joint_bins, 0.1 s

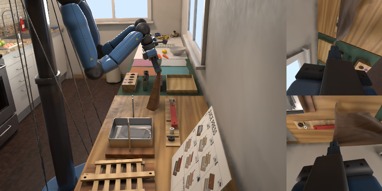R joints -17 6 123 -8 -112 -165, 482 -127 290, 32 -4 -95, 5 100 -3, 1. L joints -13 8 119 -1 -103 -87, 522 116 289, 41 -7 -91, -90 16 -41, 2. Torso joints 842. Base. Camera 232 -1426 709, 12 91 -40, 99 -14 -3

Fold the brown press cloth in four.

128 128 128 128 128 128 1 128 128 128 128 128 128 0 128 128 128 128
